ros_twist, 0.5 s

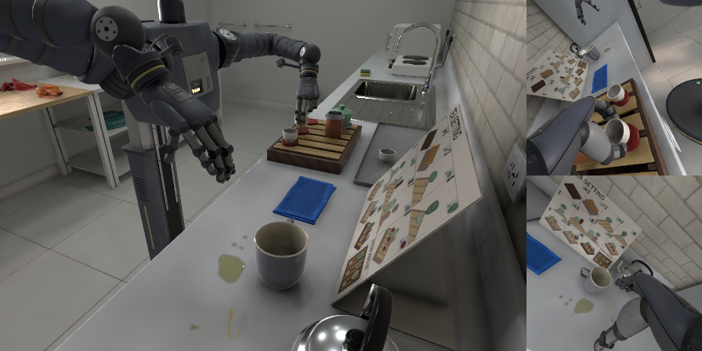R 388 -412 1124, 0 0 -100, 100 0 0, 96, tips 15 -12 123, 21 106 124, 4 106 125, -13 107 122, -28 104 102. L 366 243 999, 1 0 -100, -25 97 -1, 42, tips 15 -18 124, 24 -74 125, 6 -75 126, -10 -42 56, -22 -42 51. Base. Camera 681 -808 1364, -35 80 -48, 92 40 0

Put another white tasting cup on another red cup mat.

right_twist: {linear: {x: 0.000, y: 0.000, z: 0.000}, angular: {x: 0.00, y: 0.00, z: 0.00}}
right_gripper: {position: 0.096}
right_thumb: {thumb_x: 0.000, thumb_y: 0.000, thumb_z: 0.000}
right_index: {index_x: 0.000, index_y: 0.000, index_z: 0.000}
right_middle: {middle_x: 0.000, middle_y: 0.000, middle_z: 0.000}
right_ring: {ring_x: 0.000, ring_y: 0.000, ring_z: 0.000}
right_little: {little_x: 0.000, little_y: 0.000, little_z: 0.000}
left_twist: {linear: {x: -0.001, y: 0.000, z: -0.025}, angular: {x: 0.00, y: -0.01, z: 0.00}}
left_gripper: {position: 0.044}
left_thumb: {thumb_x: -0.002, thumb_y: 0.027, thumb_z: 0.004}
left_index: {index_x: 0.001, index_y: -0.015, index_z: 0.002}
left_middle: {middle_x: -0.001, middle_y: -0.017, middle_z: 0.005}
left_ring: {ring_x: 0.000, ring_y: 0.000, ring_z: 0.000}
left_little: {little_x: 0.000, little_y: 0.000, little_z: 0.000}
cmd_vel: {linear: {x: 0.000, y: 0.000}, angular: {z: 0.000}}
